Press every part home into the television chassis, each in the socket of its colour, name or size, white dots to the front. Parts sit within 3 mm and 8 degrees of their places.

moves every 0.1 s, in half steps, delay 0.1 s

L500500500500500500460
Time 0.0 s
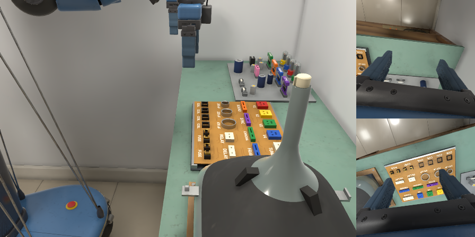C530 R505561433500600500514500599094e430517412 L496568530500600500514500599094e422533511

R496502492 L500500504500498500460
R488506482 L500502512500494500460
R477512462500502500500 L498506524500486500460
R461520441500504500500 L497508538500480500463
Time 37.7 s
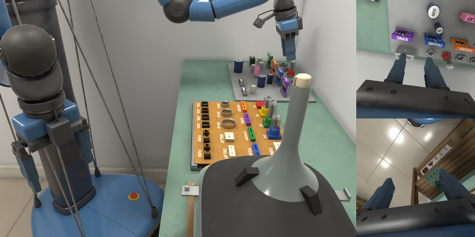C530 R443591364500600500567500575094e394554423 L592585503524597498508500600039e500543508

L551510591502500504500
L547514584502502504500
L539520570
L525520546
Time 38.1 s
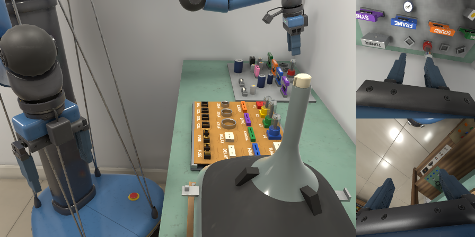C530 R443591364500600500567500575094e394554423 L603587522520598498508501600039e512535516

L513518523
L506512508
hold
hold
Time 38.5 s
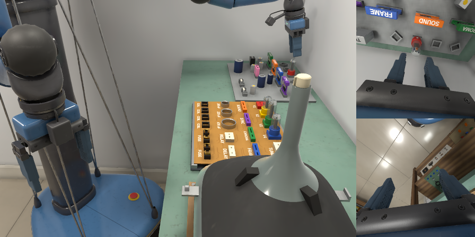C530 R443591364500600500567500575094e394554424 L607591529520598498509500600039e516531519

hold
L499512498501498502500
L499528498
L501540497500498500500
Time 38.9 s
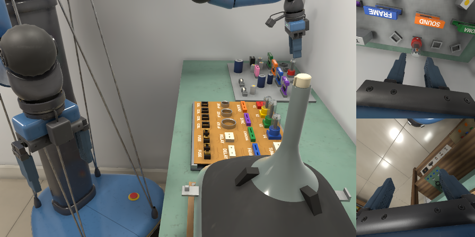C530 R443591364500600500567500575094e394554423 L607593529520598498508500600039e517530519

L500548500
L500550500
L500548500
L500540500
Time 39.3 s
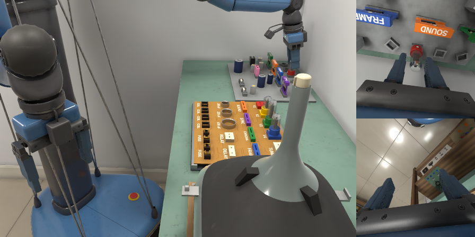C530 R443591364500600500567500575094e394554423 L607604529519598499507500600039e518529519

L498532501
L500516500
L500504500
hold
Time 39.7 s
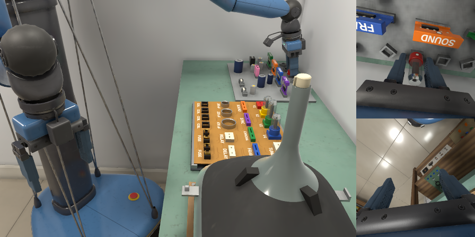C530 R443591364500600500567500575094e394554423 L607610529520598498507500600039e521527519

L500500500500500500460
hold
hold
hold
hold
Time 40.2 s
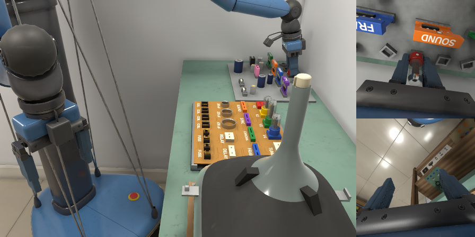C530 R443591364500600500567500575094e394554423 L607610529520598499507500600026e521526519

hold
L498498501
L500488500
L499476498
